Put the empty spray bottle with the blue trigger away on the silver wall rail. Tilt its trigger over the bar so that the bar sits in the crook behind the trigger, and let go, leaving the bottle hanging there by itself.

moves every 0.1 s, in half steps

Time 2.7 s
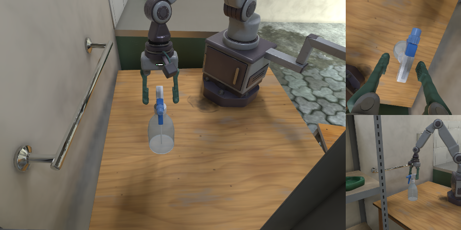C545 R492603369501599483400500494065

hold
R500500500500500500460
R500500500500500500460
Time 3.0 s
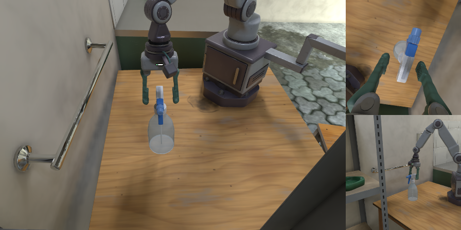C545 R492603369501599483400500494064

R500500500500500500460
R500500500500500500461
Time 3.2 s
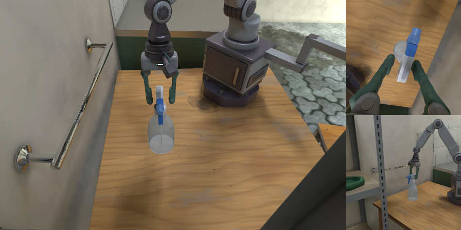C545 R492603369501599483400500494032

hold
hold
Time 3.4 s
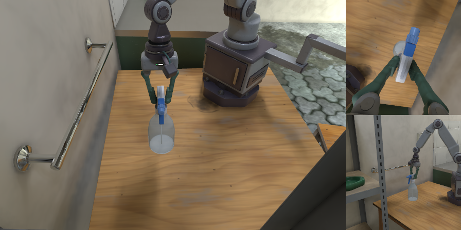C545 R492603369501599483400500494019

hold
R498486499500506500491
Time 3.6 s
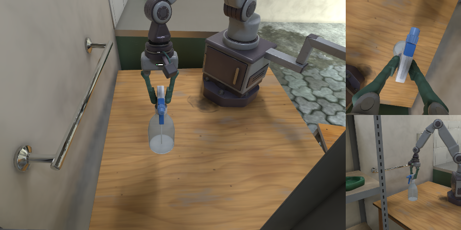C545 R492603369501599483400500494019

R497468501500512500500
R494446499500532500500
